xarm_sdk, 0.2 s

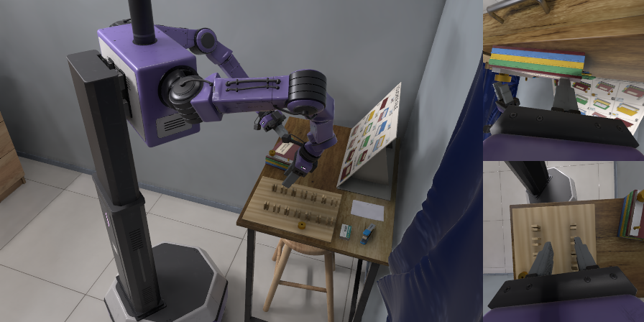R 390 -282 98, -28 33 -90, 71 71 4, 42. L 578 -41 56, 17 -86 -49, 98 18 1, 0. Base. Camera -339 -1093 992, 44 66 -61, 84 -54 1
right.set_servo_cartesian([389.9, -281.6, 97.7, 177.5, -25.8, 136.0])
right.set_gripper_position(384)
left.set_servo_cartesian([578.4, -41.1, 56.0, 179.0, 60.9, 99.8])
left.set_gripper_position(0)
base.move(0.0, 0.0, 0.0)

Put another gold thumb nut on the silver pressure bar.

right.set_servo_cartesian([373.9, -330.9, 94.0, 170.5, -18.7, 159.5])
right.set_gripper_position(388)
left.set_servo_cartesian([577.6, -40.4, 50.1, 179.6, 60.2, 100.3])
